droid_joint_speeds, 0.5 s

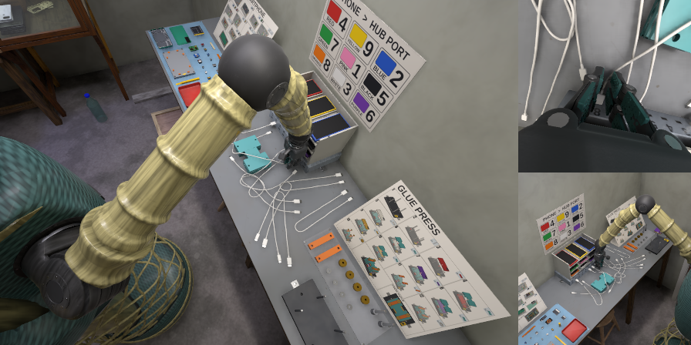R joints 132 10 -4 100 -11 -27 26, 772 -353 34, 7 -4 -100, 45 89 0, 15. Torso joints 653. Base. Camera 191 -501 943, 44 21 -87, 59 -80 10

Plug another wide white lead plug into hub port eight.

[0.02, -0.01, 0.00, 0.02, 0.00, -0.01, 0.00, 0.78, 0.000, 0.000, 0.000, 0.000]
